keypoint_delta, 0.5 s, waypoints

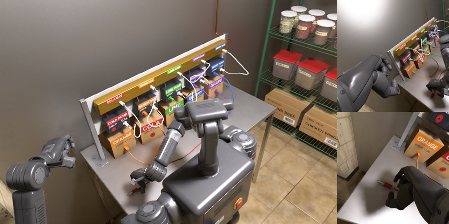R -217 1066 704, -19 97 -15, -61 0 79, 18, tips 17 24 106, 17 70 107, 7 44 75, -10 40 66, -22 39 60. L -362 647 571, 19 88 43, 15 41 -90, 18, tips 17 -24 106, 17 -70 108, 6 -44 74, -10 -40 66, -21 -39 60. Base. Camera 1103, -4 64 77, 100 6 0

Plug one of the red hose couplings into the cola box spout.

R490542510503500496497500504t500500500i500500500m500500499r500500500l501500499 L499499501502502495500499503t500500500i500500500m500500500r500500500l500500500 B500500500
